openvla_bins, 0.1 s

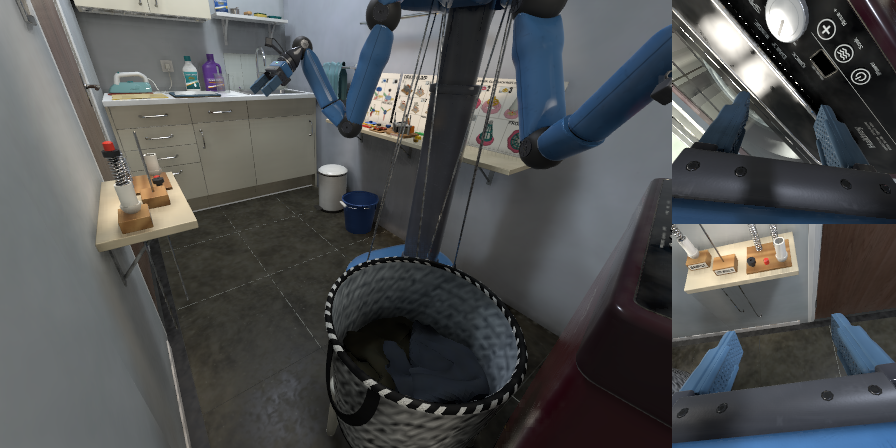R -269 -477 996, -66 74 -12, -59 -41 70, 94. L 552 -67 355, 20 98 -5, 29 -1 96, 69. Base. Camera 1135, 2 -87 -49

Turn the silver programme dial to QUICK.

128 128 128 128 128 128 255 118 133 126 135 165 126 165 128 128 128
